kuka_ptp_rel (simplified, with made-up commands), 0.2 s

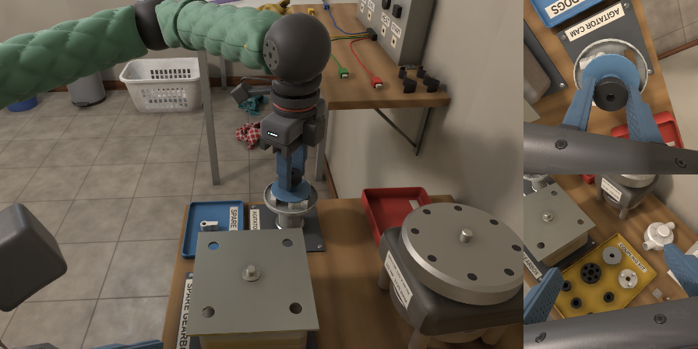R joints 52 30 -13 131 66 -106 173, 663 -169 254, 58 51 -64, 80 -49 34, 110. L joints 95 49 -83 107 -84 99 -156, 747 221 117, 0 0 -100, 58 82 0, 33. Torso joints 467. Camera 701 -277 502, 0 79 -61, 100 -1 -2

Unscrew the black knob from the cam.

L: PTP_REL {A1 0.00, A2 0.02, A3 0.02, A4 -0.03, A5 0.06, A6 0.03, A7 -0.05}
L: GRIP(0.0)
